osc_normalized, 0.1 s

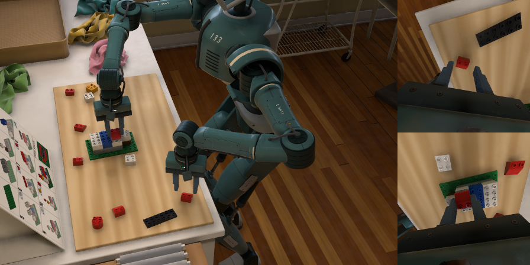R 460 93 886, -1 -1 -100, 100 4 -1, 31. L 296 374 869, 0 0 -100, 90 -44 0, 46. Base. Camera 584 1429 2035, -22 -72 -66, -96 27 3

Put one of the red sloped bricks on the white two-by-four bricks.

[0.002, 0.002, -0.015, 0.000, 0.000, 0.000, 0.68, 0.000, 0.000, 0.000, 0.000, 0.000, 0.000, 0.17, 0.000, 0.000, 0.000]
